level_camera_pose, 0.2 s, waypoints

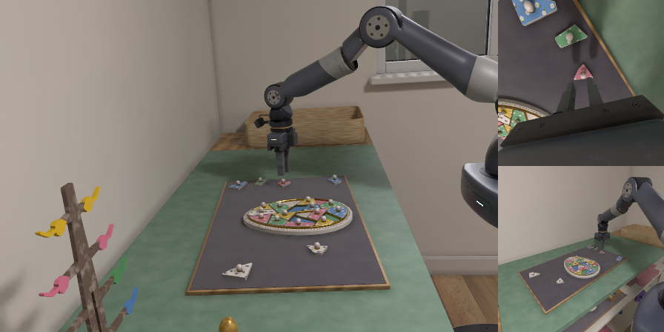R 71 423 1374, 0 100 0, 44 0 90, 24. Base. Camera 484, -2 28 96, 100 8 0
R518606593500600500544500590024 B500500500

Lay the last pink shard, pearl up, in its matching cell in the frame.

R517608595500600501541500591024
